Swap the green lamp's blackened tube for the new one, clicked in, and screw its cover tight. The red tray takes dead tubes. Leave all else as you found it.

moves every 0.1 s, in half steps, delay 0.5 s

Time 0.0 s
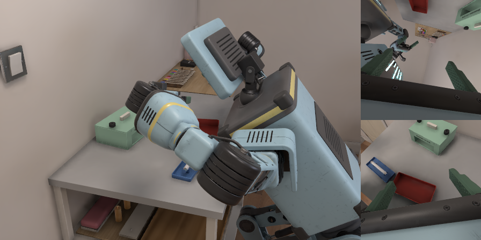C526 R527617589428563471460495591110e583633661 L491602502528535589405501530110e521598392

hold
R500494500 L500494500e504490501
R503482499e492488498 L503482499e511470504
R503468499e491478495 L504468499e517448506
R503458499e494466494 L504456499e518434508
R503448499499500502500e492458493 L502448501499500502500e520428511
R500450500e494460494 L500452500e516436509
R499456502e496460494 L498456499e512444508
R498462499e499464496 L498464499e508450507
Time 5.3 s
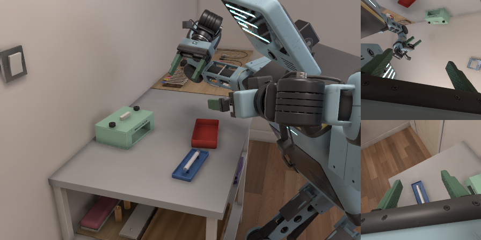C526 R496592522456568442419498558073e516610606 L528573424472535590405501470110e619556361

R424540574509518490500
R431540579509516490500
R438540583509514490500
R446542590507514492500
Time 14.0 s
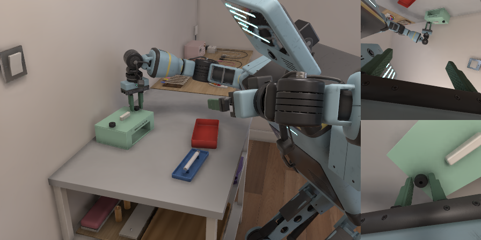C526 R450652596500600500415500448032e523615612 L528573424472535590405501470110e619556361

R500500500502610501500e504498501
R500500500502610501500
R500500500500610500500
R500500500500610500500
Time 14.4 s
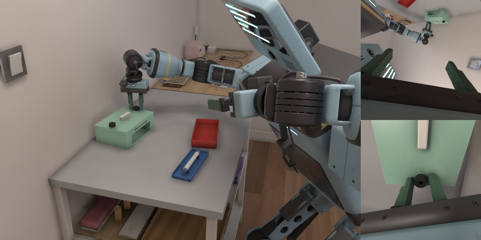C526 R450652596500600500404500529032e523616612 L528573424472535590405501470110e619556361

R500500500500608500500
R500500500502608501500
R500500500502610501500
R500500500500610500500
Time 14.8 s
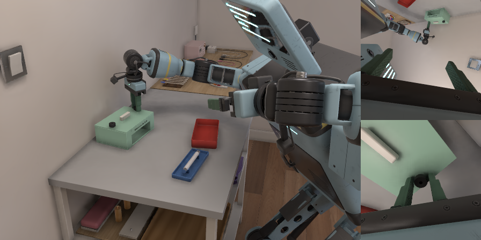C526 R450652596500600500457500590032e523616612 L528573424472535590405501470110e619556361

R500500500500610500500e503494503
R500500500502610501500
R500500500502610501500
R500500500500610500500
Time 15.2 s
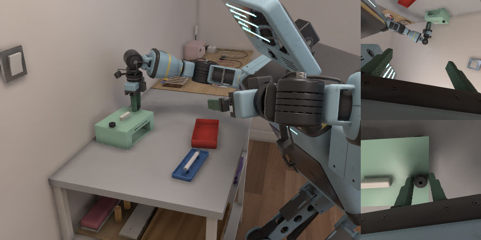C526 R450652596500600500537500593032e523617612 L528573424472535590405501470110e619556361

R500500500500610500500
R500500500500610500500
R500500500500610500500
R500500500500602500500
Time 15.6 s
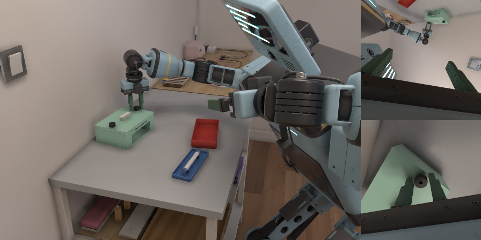C526 R450652596500600500594500535032e523616612 L528573424472535590405501470110e619556361

R500500500502564501500
hold
hold
hold
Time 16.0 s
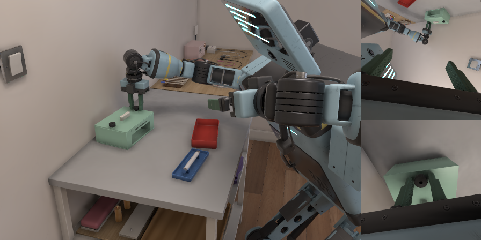C526 R450652596500600500589500454032e523617612 L528573424472535590405501470110e619556361

R500500500498490499468
R500500500498472499500
R500500500500438500500
R500500500500408500500
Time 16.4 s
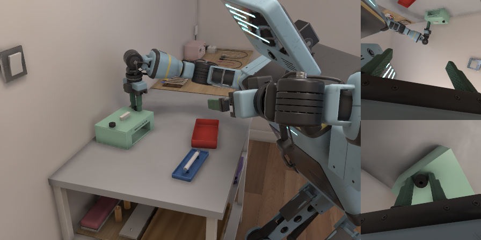C526 R450652596500600501565500424032e523618611 L528573424472535590405501470110e619556361

R500500500500394500500
R500500500500390500500
R500500500498390499500
R501500498498390499500
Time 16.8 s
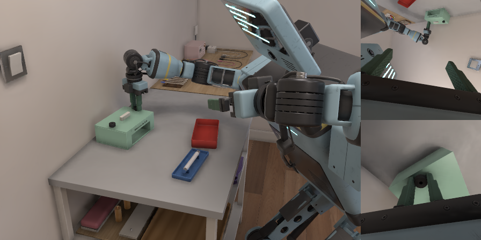C526 R450652596500600500576500435025e523618611 L528573424472535590405501470110e619556361

R501500498498390499500
R501500498498390499500
R500500500498390499500
R500500500499390497500
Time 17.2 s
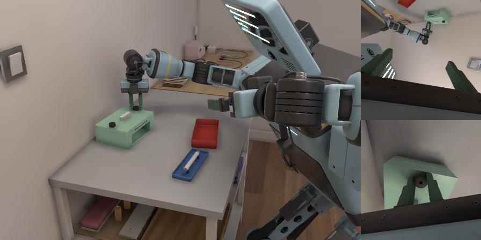C526 R450652596500600500600500509025e523617612 L528573424472535590405501470110e619556361

R502500501501390498500
R502500501500390500500
R502500501500390500500
R502500501500390500500e501492503
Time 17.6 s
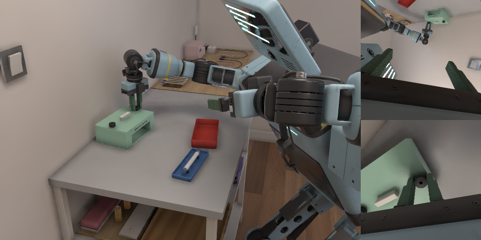C526 R450652596500600500560500580025e523617612 L528573424472535590405501470110e619556361

R500500500500390500500
R502500501499390497500
R502500501499390497500
R502502501501390498500
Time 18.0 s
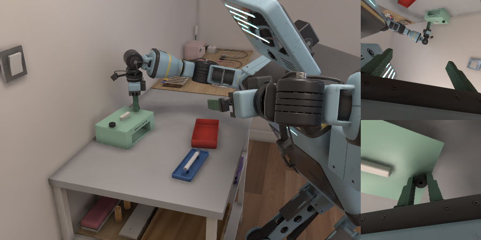C526 R450652596500600500481500598025e523617612 L528573424472535590405501470110e619556361

R500502500501390498500
R500502500499390497500
R500502500499390497500
R500502500501390498500
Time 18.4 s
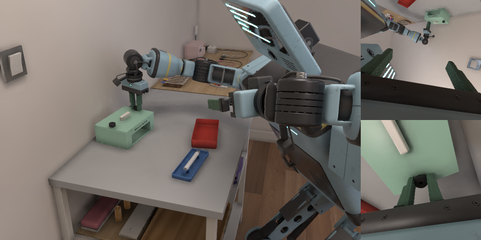C526 R450652596500600500415500552025e523616612 L528573424472535590405501470110e619556361

R500502500501390498500
R500502500501390498500
R500502500501390498500
R500502500501398498500
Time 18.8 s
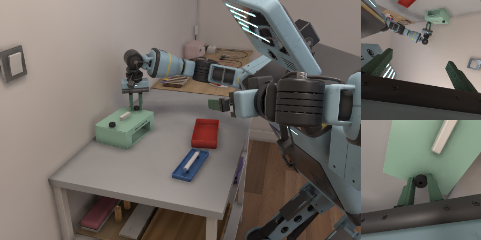C526 R450652596499600500404500472025e523616612 L528573424472535590405501470110e619556361

R500502500501436498500
R500502500501476498500
hold
hold
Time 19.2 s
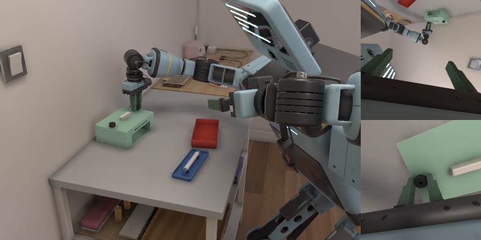C526 R450652596499600500456499410025e524615612 L528573424472535590405501470110e619556361

R500500500501512498510
R500500500501530498507
R500500500502562501500e501492503
R500500500502592501500
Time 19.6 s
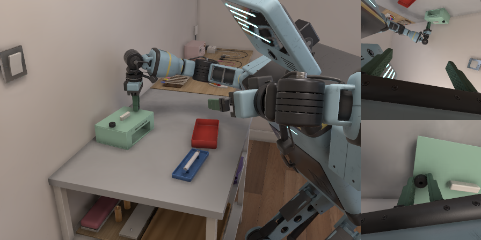C526 R450652596500600500494500400025e523615612 L528573424472535590405501470110e619556361

R499498502500606500500
R500500500500610500500
R500500500500610500500
R500500500500610500500
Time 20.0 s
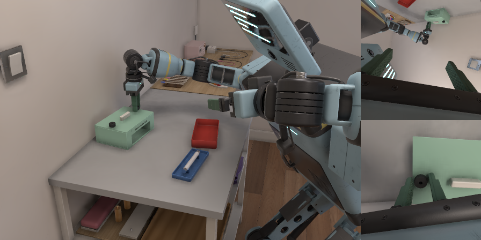C526 R450652596500600500477500403032e523615612 L528573424472535590405501470110e619556361

R500500500502610501500
R500500500502610501500
R500500500501610503500
R500500500499610502500
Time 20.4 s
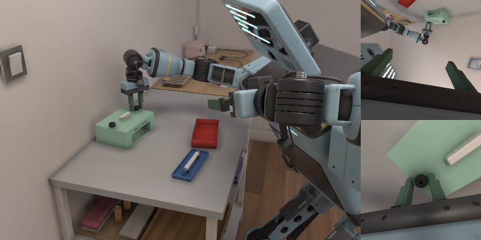C526 R450652596500600500414500448032e523615612 L528573424472535590405501470110e619556361

R500500500500610500500
R500500500500610500500
R500500500500610500500
R500500500502610501500
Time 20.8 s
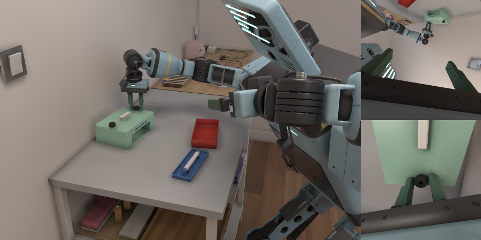C526 R450652596500600500404500529032e523616612 L528573424472535590405501470110e619556361

R500500500502610501500e500498500
R500500500500610500500
R500500500500610500500
R500502500500610500500
